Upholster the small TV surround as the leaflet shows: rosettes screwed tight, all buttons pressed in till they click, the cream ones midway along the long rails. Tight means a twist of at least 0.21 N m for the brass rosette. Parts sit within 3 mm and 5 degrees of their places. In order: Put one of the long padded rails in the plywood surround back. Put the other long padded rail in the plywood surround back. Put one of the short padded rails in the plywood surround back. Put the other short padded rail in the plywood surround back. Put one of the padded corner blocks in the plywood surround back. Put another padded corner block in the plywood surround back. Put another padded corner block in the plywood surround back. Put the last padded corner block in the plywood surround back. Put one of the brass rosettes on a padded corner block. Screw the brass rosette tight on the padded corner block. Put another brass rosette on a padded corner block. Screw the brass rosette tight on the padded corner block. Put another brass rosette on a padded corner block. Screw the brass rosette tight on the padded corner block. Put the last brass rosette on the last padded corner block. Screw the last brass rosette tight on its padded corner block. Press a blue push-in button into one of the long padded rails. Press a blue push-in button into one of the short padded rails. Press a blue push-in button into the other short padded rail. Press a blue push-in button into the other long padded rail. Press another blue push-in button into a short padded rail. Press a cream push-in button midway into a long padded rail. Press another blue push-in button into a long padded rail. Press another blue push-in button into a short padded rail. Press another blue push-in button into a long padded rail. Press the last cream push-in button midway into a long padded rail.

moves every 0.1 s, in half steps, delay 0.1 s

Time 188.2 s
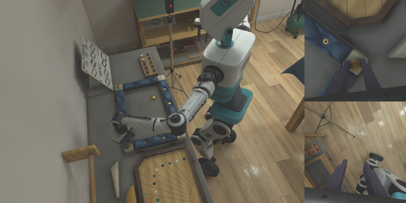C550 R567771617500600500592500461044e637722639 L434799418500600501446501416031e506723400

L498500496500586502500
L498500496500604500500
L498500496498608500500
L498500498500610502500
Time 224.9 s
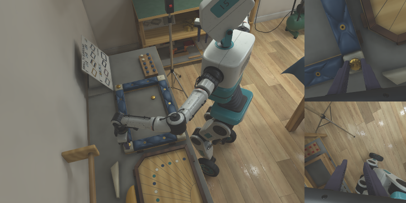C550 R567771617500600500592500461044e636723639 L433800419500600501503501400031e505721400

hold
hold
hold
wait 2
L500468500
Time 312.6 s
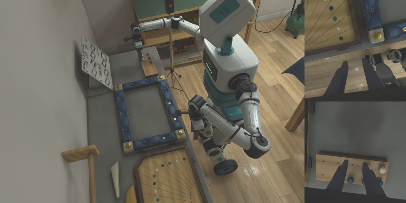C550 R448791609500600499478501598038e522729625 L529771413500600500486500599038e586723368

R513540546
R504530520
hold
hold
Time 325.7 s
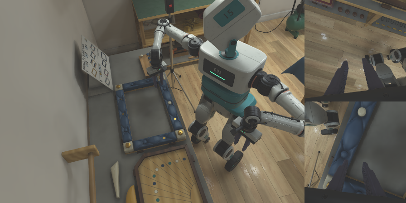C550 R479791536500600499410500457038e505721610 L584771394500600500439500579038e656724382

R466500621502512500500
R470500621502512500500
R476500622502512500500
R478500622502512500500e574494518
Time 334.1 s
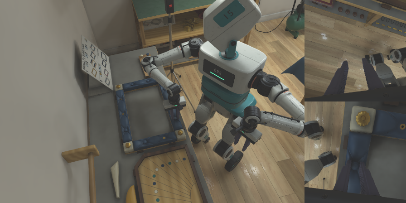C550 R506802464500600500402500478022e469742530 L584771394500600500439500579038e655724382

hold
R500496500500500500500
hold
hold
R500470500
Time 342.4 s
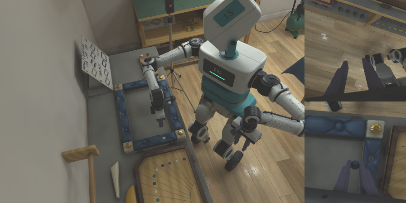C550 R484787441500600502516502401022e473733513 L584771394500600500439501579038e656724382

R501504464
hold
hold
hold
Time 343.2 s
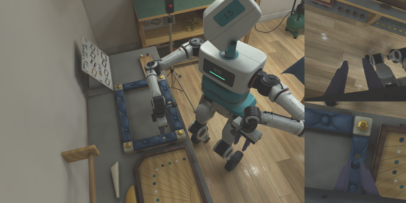C550 R485789431499600500521500402022e477733505 L584771394500600500439500579038e656724382

R511534491
R504530498
R500530500
R500532500
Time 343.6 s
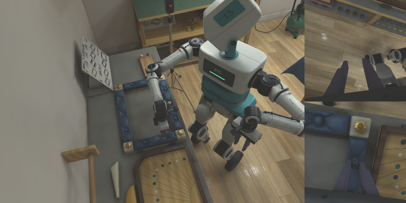C550 R487796430500600500521500402022e478736504 L584771394500600500439500579038e656724382

R500534500
R500534500
R500528500
R500522500
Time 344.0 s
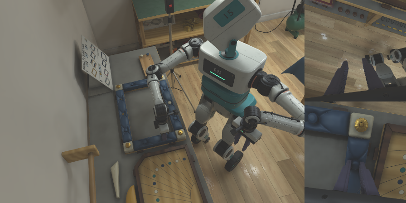C550 R487802430500600500521500402022e478739505 L584771394500600500439500579038e656724382

R500516498
hold
hold
R500506498
R500498498
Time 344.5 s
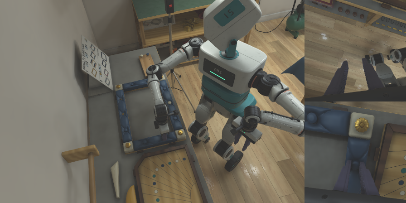C550 R487802430500600500521500402022e478739505 L584771394500600500439500579038e656724382

R500496498
hold
hold
R500496498500500500516
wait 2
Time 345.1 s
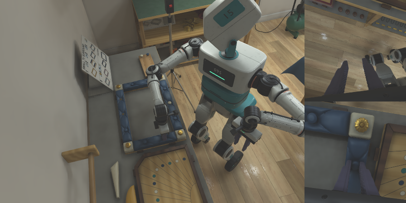C550 R487802430500600501521500402022e478739505 L584771394500600500439500579038e656724382

hold
hold
hold
hold
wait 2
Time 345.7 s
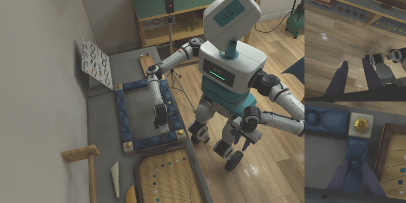C550 R487802430500600500521500402038e478739505 L584771394500600500439500579038e656724382

R500466502
R499436510500502500500
R492442551500512500500
R486466596500522500500
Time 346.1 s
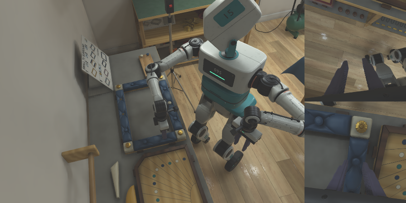C550 R486792435500600500518500402038e475735509 L584771394500600500439500579038e656724382

R482482620500526500500
R481490628500528500500
R483494630502528498500
R483494630502530498500
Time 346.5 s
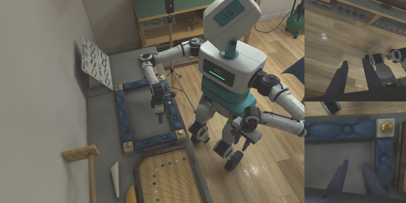C550 R483789458499600499500499400038e468735528 L584771394500600500439500579038e656724382

R481494630502530498500
R483494632504528498500
R483494632504528498500
R483496630502530500500
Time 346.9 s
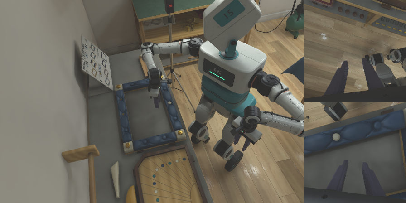C550 R478787490500600499475499403038e470733564 L584771394500600500439500579038e656724382

R483496630502530500500
R481496630502530498500
R481498630502528498500
R483500630502528500500
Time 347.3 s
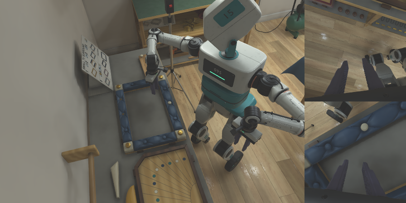C550 R475787515500600499456499410038e480729587 L584771394500600500439500579038e656724382

R483500628502528500500
R483500628502530498500
R481502628502530500500e608466563
R481502628502528500500e602476550
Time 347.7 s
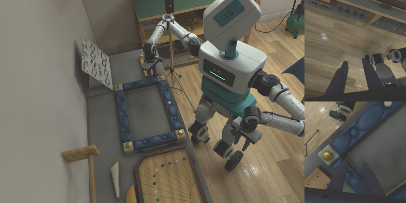C550 R470787547500600499435499424038e509717612 L584771394500600500439500579038e656724382

R483504628502528500500e595478536
R483506628502530500500e587482527
R483506628502528500500e570488516
R481506628502528500500e557492511
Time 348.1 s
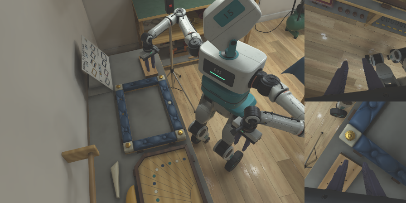C550 R467788572500600499422500437038e525714617 L584771394500600500439500579038e656724382

R481508628502530500500e543494506
R481508628502528500500e528496504
R481506628502528502500e518500502
R480508626502528502500e506504501
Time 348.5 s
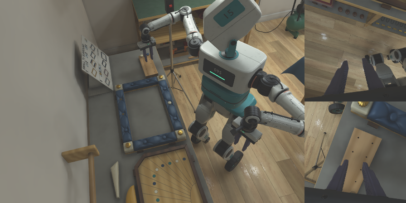C550 R463790604500600499409500458038e536713619 L584771394500600500439500579038e656724382

R480510626502528500500e494508500
R482514618502528500500
R487528585502520502500
R490538549502510502500
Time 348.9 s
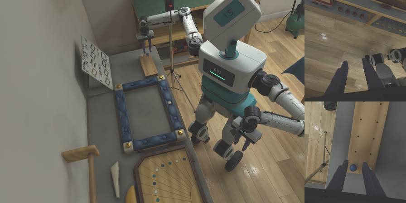C550 R460793628500600499403500476038e533715619 L584771394500600500439500579038e656724382

R494526521502504500500
R496510504502502500500
hold
hold
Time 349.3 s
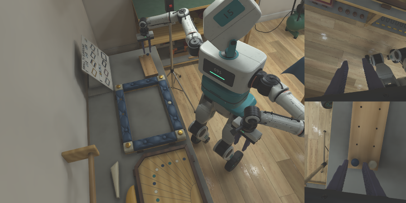C550 R459797631500600499402500478038e532716619 L584771394500600500439500579038e656724382

R500512500
R500524500502500500500
R500526500
R500520500
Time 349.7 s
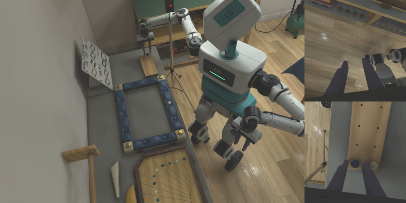C550 R459801631500600500402500479038e531717619 L584771394500600500439500579038e656724382

R500510500
hold
hold
R500500500500500500462
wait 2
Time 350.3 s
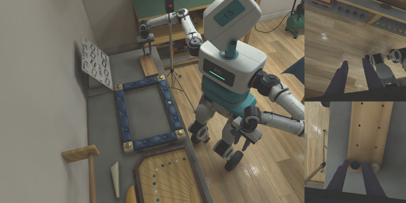C550 R459802631500600500402500479038e531717619 L584771394500600500439500579038e656724382

hold
hold
hold
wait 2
R500466500
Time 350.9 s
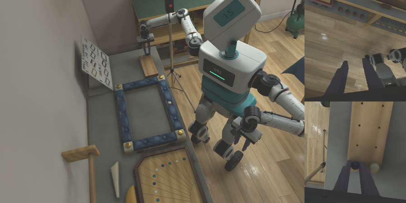C550 R459802631500600500402500479022e531717619 L584771394500600500439500579038e656724382

R498432496e512484499
R492416479e506482498
R484422455e494484497
R469448422
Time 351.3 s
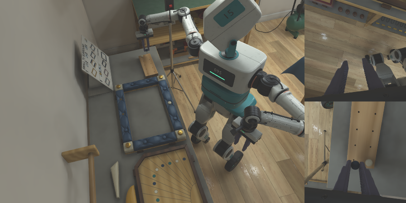C550 R457786626500600501402500479022e532713619 L584771394500600500439500579038e656724382

R459474393
R456488381
R454492381e441508485
R454494381e434516481
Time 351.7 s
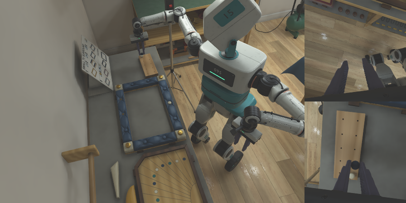C550 R448782602500600501402501479022e521713616 L584771394500600500439500579038e656724382

R454496381e430518476
R454500381e427522470
R454502381e423528462
R454504381
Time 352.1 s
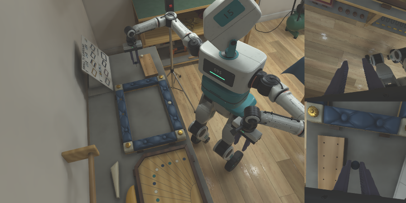C550 R437781575500600501402500479022e504718609 L584771394500600500439500579038e656724382

R454506381
R454508381
R454510383
R454512383
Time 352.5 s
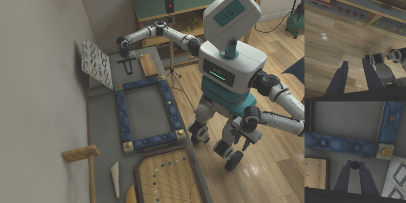C550 R428783553501600501402501479022e490724599 L584771394500600500439500579038e656724382

R454512383
R454512383e442522401
R457514389
R464510411
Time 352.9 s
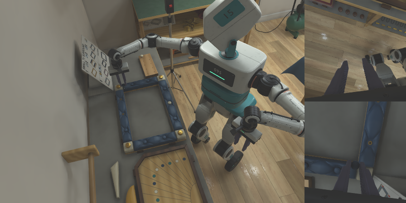C550 R417786524501600501402501479022e472732572 L584771394500600500439500579038e656724382

R475510436
R485504465
hold
hold
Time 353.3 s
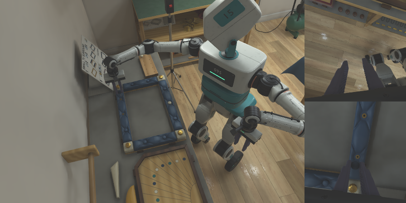C550 R414787515500600501402500479022e469733563 L584771394500600500439500579038e656724382

hold
hold
hold
R495518492
R491536487498500500500
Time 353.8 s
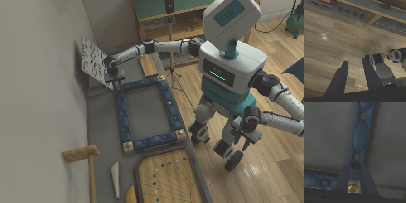C550 R414787515500600500402500479022e469734562 L584771394500600500439500579038e656724382

R493536491
R498528496
R500528500
R500534500
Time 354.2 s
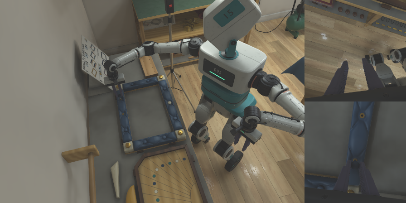C550 R412794513500600500402500478022e469735561 L584771394500600500439500579038e656724382

R500536500
R500534500
R500528500
R500520500
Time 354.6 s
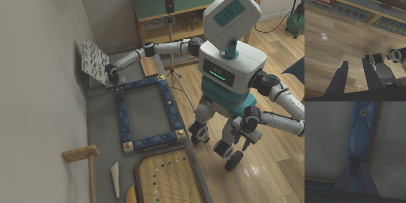C550 R412802513500600500402500478022e470738562 L584771394500600500439500579038e656724382

R500518500
hold
hold
R500506502
R500498502
